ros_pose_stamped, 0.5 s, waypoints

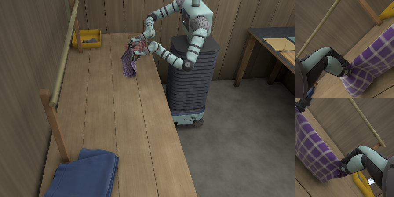R 554 29 930, 47 0 -88, 87 16 47, 0, tips 14 29 105, 18 42 105, 4 41 105. L 554 227 928, 46 0 -89, -89 -3 -46, 0, tips 12 -26 105, 18 -38 104, 3 -38 105. Base. Camera 718 1785 1893, -14 -74 -66, -99 16 4
right_pose: {position: {x: 0.5541, y: 0.0287, z: 0.9302}, orientation: {x: 0.628, y: 0.739, z: 0.159, w: 0.185}}
right_gripper: {position: 0.0000}
right_thumb: {thumb_x: 0.0139, thumb_y: 0.0292, thumb_z: 0.1047}
right_index: {index_x: 0.0181, index_y: 0.0416, index_z: 0.1054}
right_middle: {middle_x: 0.0043, middle_y: 0.0407, middle_z: 0.1051}
left_pose: {position: {x: 0.5545, y: 0.2270, z: 0.9280}, orientation: {x: -0.698, y: 0.675, z: -0.172, w: 0.163}}
left_gripper: {position: 0.0000}
left_thumb: {thumb_x: 0.0120, thumb_y: -0.0259, thumb_z: 0.1045}
left_index: {index_x: 0.0179, index_y: -0.0380, index_z: 0.1041}
left_middle: {middle_x: 0.0031, middle_y: -0.0379, middle_z: 0.1052}
base: {forward: 0.0000, left: 0.0000, turn_left: 0.000}

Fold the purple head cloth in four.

right_pose: {position: {x: 0.5117, y: 0.0279, z: 0.9132}, orientation: {x: 0.623, y: 0.731, z: 0.180, w: 0.213}}
right_thumb: {thumb_x: 0.0185, thumb_y: 0.0675, thumb_z: 0.0827}
right_index: {index_x: 0.0142, index_y: 0.0149, index_z: 0.0891}
right_middle: {middle_x: 0.0042, middle_y: 0.0281, middle_z: 0.0971}
left_pose: {position: {x: 0.5123, y: 0.2279, z: 0.9107}, orientation: {x: -0.691, y: 0.669, z: -0.197, w: 0.190}}
left_thumb: {thumb_x: 0.0177, thumb_y: -0.0653, thumb_z: 0.0832}
left_index: {index_x: 0.0139, index_y: -0.0153, index_z: 0.0895}
left_middle: {middle_x: 0.0055, middle_y: -0.0246, middle_z: 0.0963}
